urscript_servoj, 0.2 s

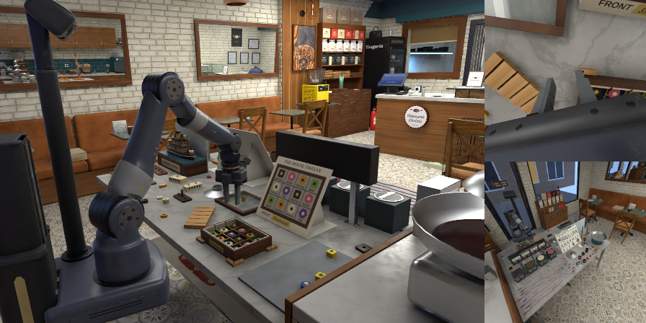R joints -25 36 86 0 58 -11, 476 196 87, 0 -1 -100, 59 -80 1, 34. Torso joints 445. Base. Camera 19 -913 561, 40 88 -26, 91 -42 -3
servoj([-0.4430, 0.6258, 1.4966, -0.0071, 1.0208, -0.1898])
rq_move(176)
set_torso([0.445])
set_base([0.000, 0.000, 0.0000])

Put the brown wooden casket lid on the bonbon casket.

servoj([-0.5049, 0.7187, 1.3380, 0.0011, 1.0835, -0.1147])
set_base([0.000, 0.000, 0.0001])
